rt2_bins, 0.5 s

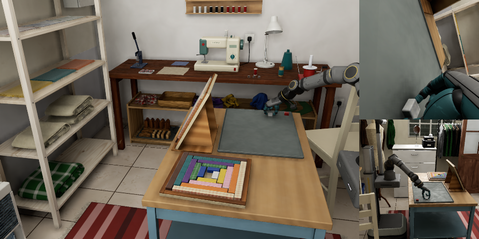R 420 -489 20, 3 -41 -91, 100 2 2, 17, tips 13 19 105, 13 60 105, 5 37 62. Base. Camera 539 1178 702, 21 -89 -40, -98 -21 -3

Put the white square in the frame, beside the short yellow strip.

0 128 128 128 128 128 128 231 128 134 127 128 123 127 128 128 128 128 128 128
